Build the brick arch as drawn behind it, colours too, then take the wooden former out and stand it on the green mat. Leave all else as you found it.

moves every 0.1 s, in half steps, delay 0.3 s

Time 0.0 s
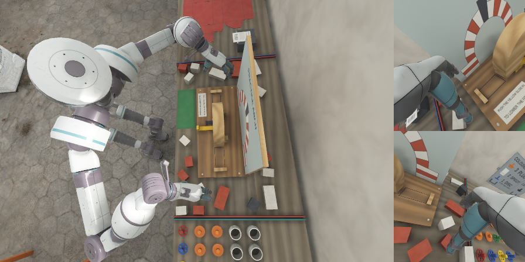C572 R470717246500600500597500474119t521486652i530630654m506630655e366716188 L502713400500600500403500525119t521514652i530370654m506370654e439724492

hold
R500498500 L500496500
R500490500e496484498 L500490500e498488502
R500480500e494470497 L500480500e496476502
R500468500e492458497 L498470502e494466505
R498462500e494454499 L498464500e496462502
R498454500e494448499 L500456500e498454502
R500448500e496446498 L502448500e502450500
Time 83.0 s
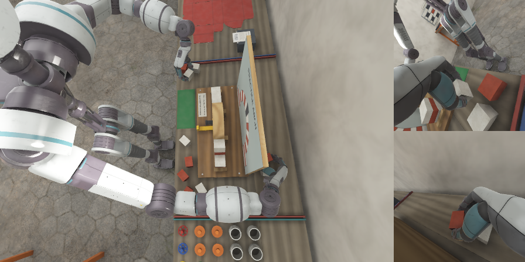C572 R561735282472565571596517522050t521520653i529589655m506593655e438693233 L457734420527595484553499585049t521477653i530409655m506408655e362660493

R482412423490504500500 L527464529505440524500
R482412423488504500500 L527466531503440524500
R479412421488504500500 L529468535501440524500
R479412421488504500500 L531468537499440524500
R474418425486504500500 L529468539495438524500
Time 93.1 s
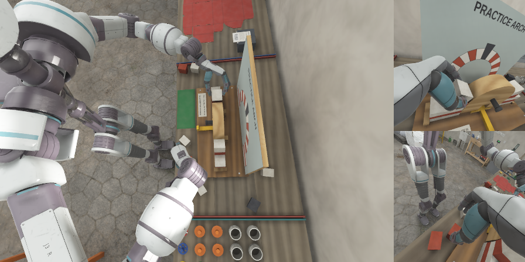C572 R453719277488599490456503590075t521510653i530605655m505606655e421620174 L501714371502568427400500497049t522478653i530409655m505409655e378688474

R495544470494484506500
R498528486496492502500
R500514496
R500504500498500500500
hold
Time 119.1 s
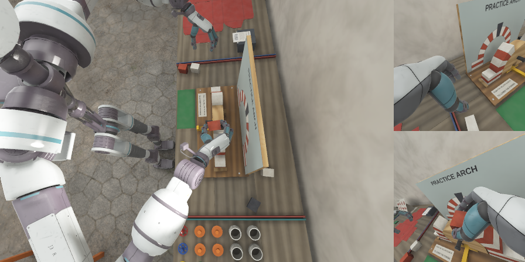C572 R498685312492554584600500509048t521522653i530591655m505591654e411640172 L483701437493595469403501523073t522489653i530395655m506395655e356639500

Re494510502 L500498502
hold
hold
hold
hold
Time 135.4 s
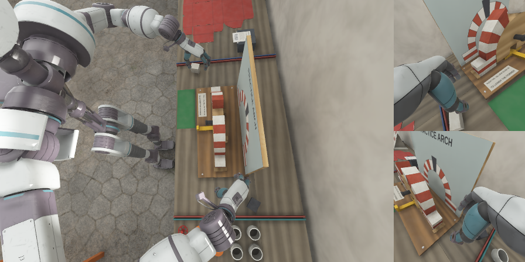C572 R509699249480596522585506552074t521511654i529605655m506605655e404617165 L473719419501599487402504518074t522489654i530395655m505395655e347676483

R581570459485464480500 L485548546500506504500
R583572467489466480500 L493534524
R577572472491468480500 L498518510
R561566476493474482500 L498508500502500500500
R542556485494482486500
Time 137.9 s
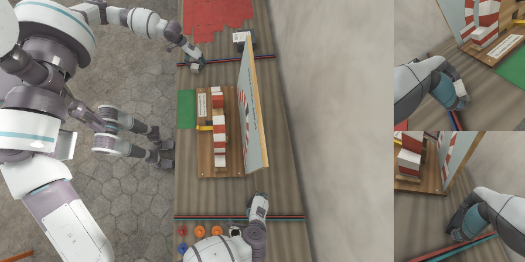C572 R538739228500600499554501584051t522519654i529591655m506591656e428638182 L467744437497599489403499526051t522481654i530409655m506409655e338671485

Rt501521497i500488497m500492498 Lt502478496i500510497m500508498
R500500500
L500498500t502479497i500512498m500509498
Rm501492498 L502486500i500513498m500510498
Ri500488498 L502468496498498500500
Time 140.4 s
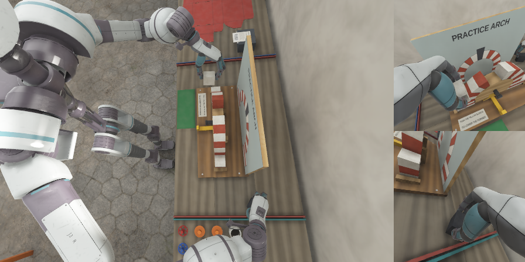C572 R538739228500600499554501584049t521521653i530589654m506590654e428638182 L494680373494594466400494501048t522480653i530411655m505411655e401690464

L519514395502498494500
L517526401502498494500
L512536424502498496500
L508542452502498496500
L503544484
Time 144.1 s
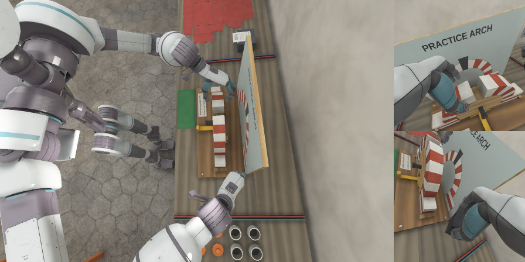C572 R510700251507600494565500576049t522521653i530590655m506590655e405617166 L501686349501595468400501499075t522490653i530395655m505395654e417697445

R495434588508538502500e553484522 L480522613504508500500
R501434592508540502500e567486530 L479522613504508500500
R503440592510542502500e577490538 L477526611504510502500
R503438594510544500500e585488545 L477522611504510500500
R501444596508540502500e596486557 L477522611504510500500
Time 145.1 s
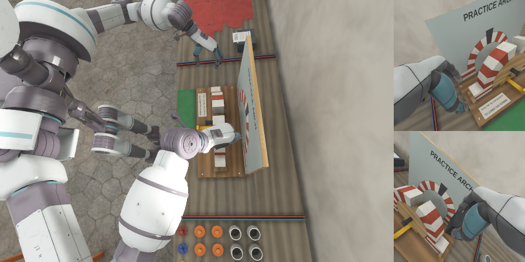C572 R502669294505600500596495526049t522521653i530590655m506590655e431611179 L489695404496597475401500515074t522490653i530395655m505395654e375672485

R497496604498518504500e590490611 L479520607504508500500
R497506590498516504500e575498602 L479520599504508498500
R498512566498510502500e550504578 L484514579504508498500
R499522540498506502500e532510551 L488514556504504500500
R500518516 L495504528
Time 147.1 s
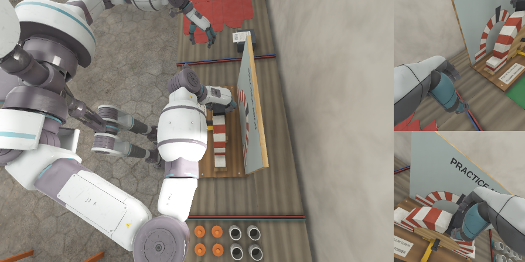C572 R503681332501600496600499501049t522521653i530590655m506590655e466615219 L481703445494598482404500528074t522490653i530395655m505395654e351656494

hold
hold
hold
R500502500498502500500t501510499i500494499m500496499
Rt500499500i500499500m500499500
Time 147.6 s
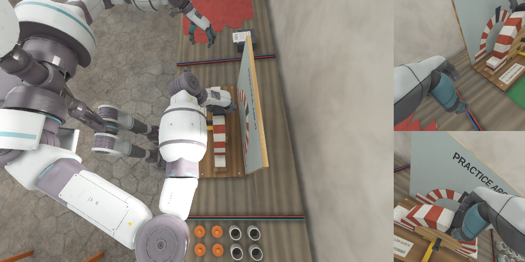C572 R503685332501600496600499501049t522521653i530590655m506590655e466617219 L481703445494598482404500528074t522490653i530395655m505395654e351656494

R500502500498500500500i500501500m500501500
hold
Rt500500499i500501500m500501500
R500500500t500499500i500501500m500502500
R500496500t500496500i500505500m500506500
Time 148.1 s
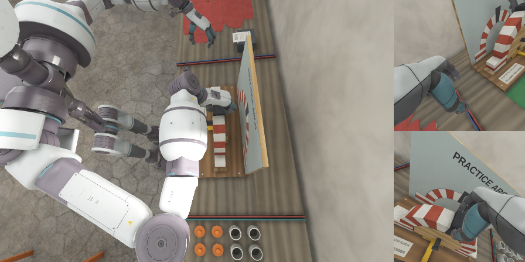C572 R503685332501600495600499500052t522519653i530591655m506591655e466617220 L481703445494598482404499528074t522490653i530395655m505395654e351656494

R500488500502500500500t500493500i500509500m500510499
R496470500t500492500i500511500m500511499
R488454500i500509500
R472444501t500498500e498466496
R456444499e498464496
R450452500t500501500
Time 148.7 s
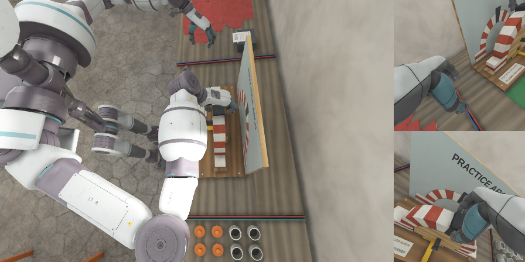C572 R502683332501600496600499500068t522512653i530600655m506602655e466616219 L481703445494598482404500528074t522490653i530395655m505395654e351656494

R454468499
R472484499
hold
hold
hold
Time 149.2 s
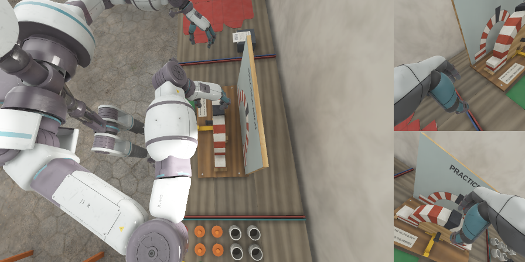C572 R493671332501600496600499500074t521511653i530605655m506605655e465610218 L481703445494598482404500528074t522490653i530395655m505395654e351656494

hold
B497499500
B487496500
B473492500
B459487501
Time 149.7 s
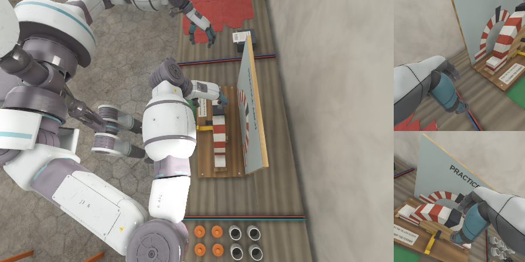C572 R491670332501600496600499500074t522511653i530605655m506605654e465609218 L481703445494598482404500528074t522490653i530395655m505395654e351656494

B448484501
B441482501
B439481501
B441482501
B447484501
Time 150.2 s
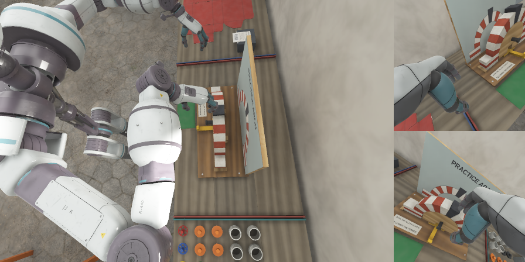C572 R474670326501600496600499500074t522511653i530605655m506605654e445609212 L464703440494598481404499528074t522490653i530395655m505395654e330656487

B456487500
B469490500
B483494500
hold
hold
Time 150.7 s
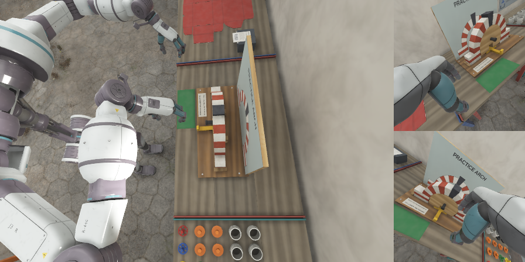C572 R448670318501600496600499501074t522511653i530605655m506605654e423609205 L437703432495598482404500527074t522490653i530395655m505395654e307656480

hold
hold
hold
hold
hold
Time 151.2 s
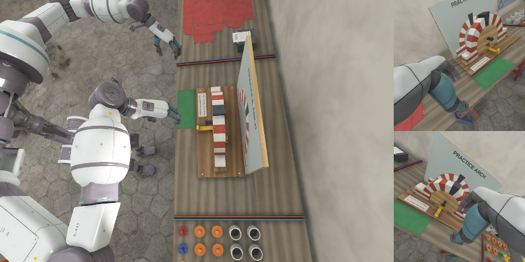C572 R445670317501600496600499501074t522511653i530605655m506605654e419609203 L435704430494598482404499527074t522490653i530395655m505395654e303656479

hold
hold
hold
E502497
E512482
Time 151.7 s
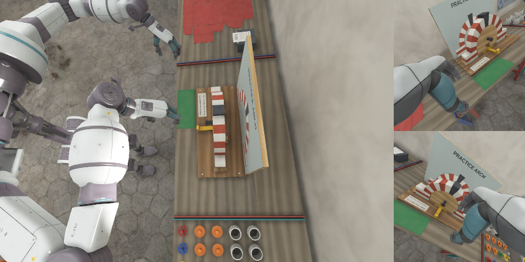C572 R444670317501600496600499501074t522511653i530605655m506605654e419609203 L434703430494598482404500527074t522490653i530395655m505395654e303656479

E525462
E534450
E529458
hold
hold
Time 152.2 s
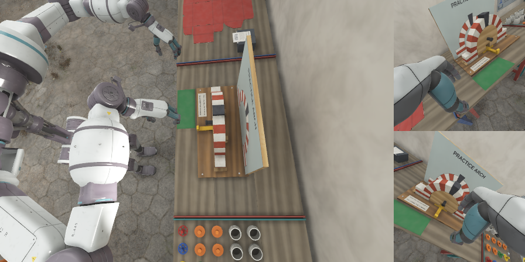C572 R444670317501600496600499501074t522511653i530605655m506605654e419609203 L434703430494598482404500527074t522490653i530395655m505395654e303656479

hold
hold
hold
hold
R503518508492492495500
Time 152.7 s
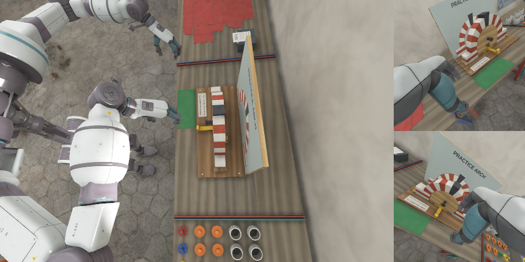C572 R444670317501600496600499501074t522511653i530605655m506605654e419609203 L434703430494598482404500527074t522490653i530395655m505395654e303656479

R506538517485482490500
R511564529475472485500
R514580536468462478500e530512560
R514594542465454472500e531512566
R512598542467450468500e527516565
R508600539469448466500e522524559
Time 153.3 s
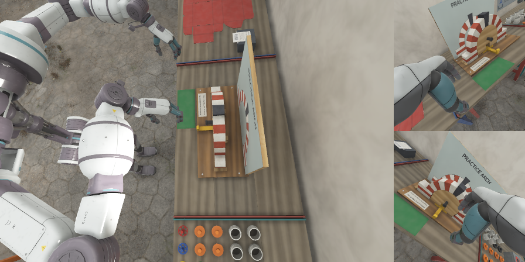C572 R446678320510598485599493515074t521511653i530605655m506605654e422611208 L434703430494598482404499527074t522490653i530395655m505395654e303656479

R506600535472448465500e518528554
R509600531474448463500e513532548
R511600531476446463500e512534542
R513600530480446464500e502556520
R515600528482444464500e485594486
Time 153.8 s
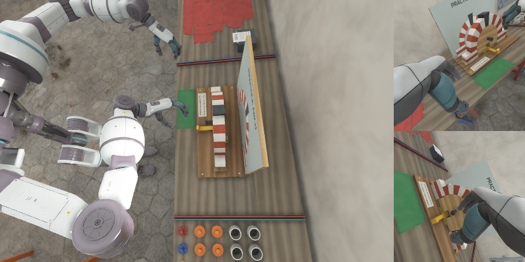C572 R451702330547583470578478559074t522511653i530605655m506605654e428616225 L434703430494598482404499527074t522490653i530395655m505395654e303656479

R517596524484444462500e469618456
R518596520488446462500e458624445
R522588517492452467500e454612447
R529580515493458473500e455592455
R531560509496472481500e469558474
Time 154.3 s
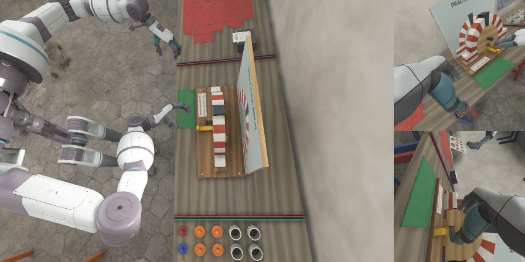C572 R456726338580558487533474590074t522511653i530605655m506605654e427634228 L434703430494598482404500527074t522490653i530395655m505395654e303656479

R528542503497484490500e485530492
R520522502
R510512501
hold
hold
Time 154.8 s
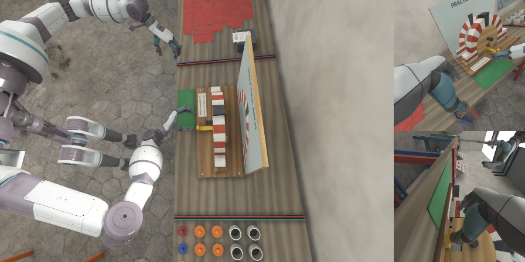C572 R463741342590542507505475597074t522511653i530605655m506605654e419653220 L434703430494598482404500527074t522490653i530395655m505395654e303656479

hold
hold
R506500501
R512502499
R520502498
R528500499
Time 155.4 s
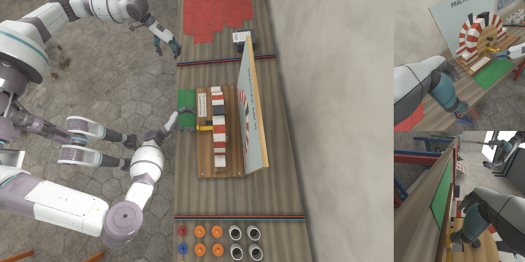C572 R464741342590543507504475597074t522511653i530605655m506605654e419654220 L434703430494598482404500527074t522490653i530395655m505395654e303656479

R536500500e505490507
R544500499e507486509
R546502499t498500500e507488507
R548502499t497501500e506492505
R544502499e506494505
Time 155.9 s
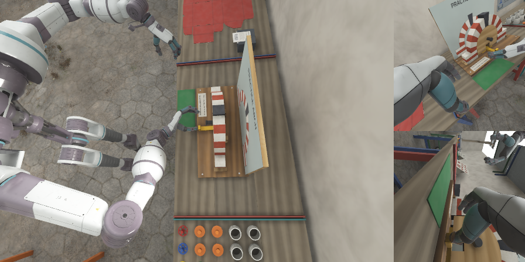C572 R469741342590543507505475597075t523510653i530605655m506605654e419653221 L433703430494598482404500527074t522490653i530395655m505395654e303656479

R540500498t497501500
R532500500
R528500499t496501500
R524500499
R520500498
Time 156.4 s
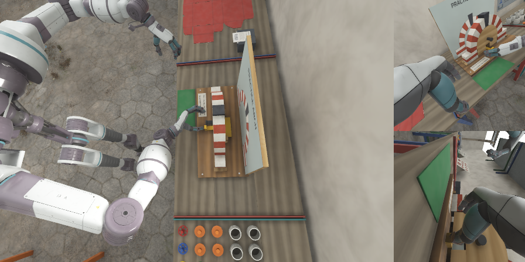C572 R477742342590543506505475597074t523510653i530605655m506605654e420652223 L434703430494598482404500527074t522490653i530395655m505395654e303656479

R518500500t495501501
R516498500
R512500501500498500500t497501500
R510500499
R508500501t499501499
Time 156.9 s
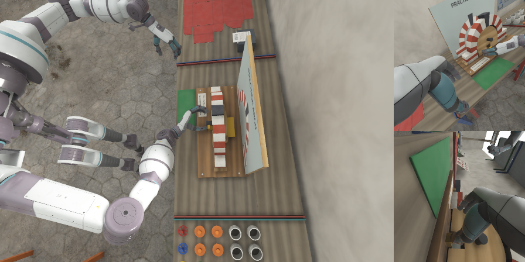C572 R482742342590543506505475597074t520511654i530605655m506605654e421651223 L434703430494598482404500527074t522490653i530395655m505395654e303656479

R508500499t500501500
Rt500501500
R508500499
hold
Rt500502500
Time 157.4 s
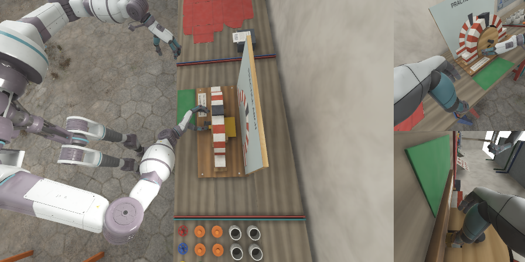C572 R483742342590543506505475597074t520510653i530605655m506605654e421651223 L434703430494598482404500527074t522490653i530395655m505395654e303656479

hold
R506500499t500502500i500499500m500498500e502494502
R500494496502496500500t501505500i500495500m500495500e501490494
R491484491504494502500t501508500i500492500m500492500e498484480
R480468478508488505500t500510500i500490500m500490500e491474451
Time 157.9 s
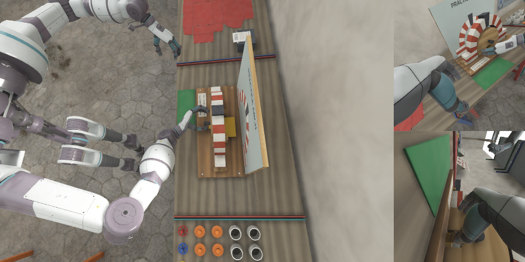C572 R483741342590543506505475597074t521511653i530605655m506605654e421651223 L434703430494598482404500527074t522490653i530395655m505395654e303656479

R476452463511482507500t500510500i500495500m500495500e482464428
R483444452515480510500t499503500i500495500m500495500e473462415
R493446453515480510500t499502500i500496500e471466420
R508468465511486507500i500498500m500499500e478482445
R520484480508492505500t501508499i500495499m500497499e487492472
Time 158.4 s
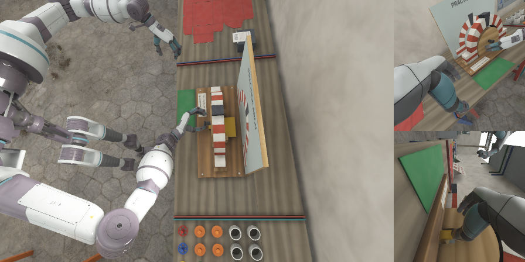C572 R479734337587546516498470595052t522522653i530595655m506595655e419646215 L434703430494598481404500527074t522490653i530395655m505395654e303656479

R525496493504496502500t500502500i500499500m500499500
R520500498
R510502499
hold
R500498500
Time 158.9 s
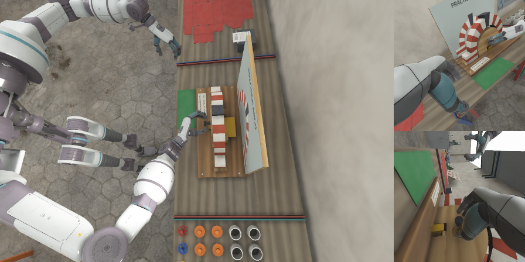C572 R482728331583549527491463592044t522526653i530590654m506591654e415641204 L434703430494598482404500527074t522490653i530395655m505395654e303656479

hold
hold
hold
Rt500502500i500498500m500498500 L506498481500498498500
Rt500505500i500495500m500495500 L515496457502496496500
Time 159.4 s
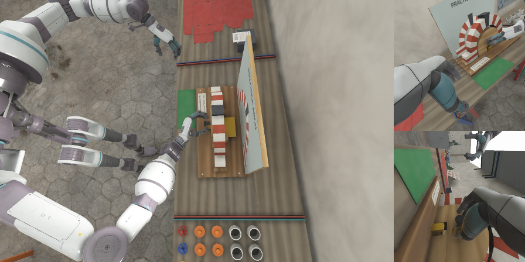C572 R483729331583549527491463592046t521525653i530591655m506591654e415642204 L434703430494598482404500527074t522490653i530395655m505395654e303656479

Ri500494500m500495500 L524494426503492494500
Rt500505500i500494500m500495500 L532492407503490492500e549520493
R500502498t500505500i500494500m500495500 L538490392505490490500e563550479
Rt500505500i500494500m500495500 L539490386505490490500e572576464
R500500500t500505500i500494500m500495500 L539488382503490490500e578592448
